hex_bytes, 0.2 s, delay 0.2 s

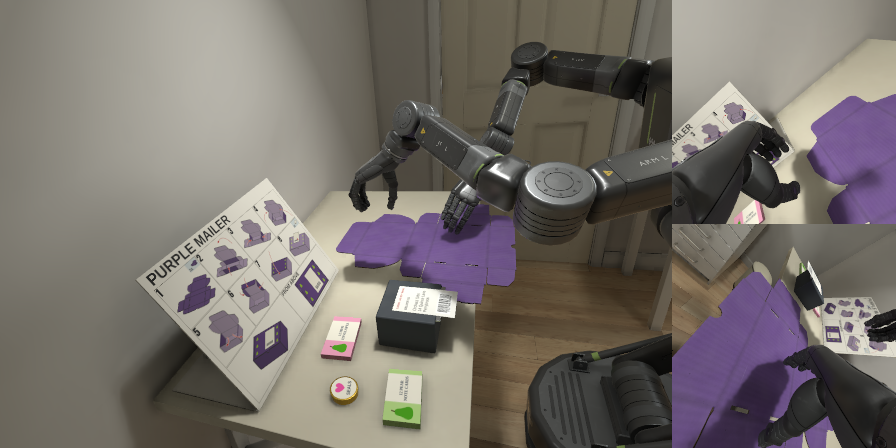R 283 524 952, -28 94 21, -57 1 -82, 96, tips 15 -12 123, 21 101 126, 4 106 125, -12 107 122, -28 104 102. L 45 377 818, 1 100 2, 92 0 -40, 45, tips 15 -17 125, 21 -77 126, 4 -77 125, -12 -78 122, -28 -80 109. Base. Camera 1382, -7 45 89, 99 14 0

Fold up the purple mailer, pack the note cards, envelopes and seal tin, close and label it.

8AF8B47A28946B595F00080080080080080080080080080080080080080080080086F76E7DD72983575B886800800800800800800800800800800800800800800800800800800
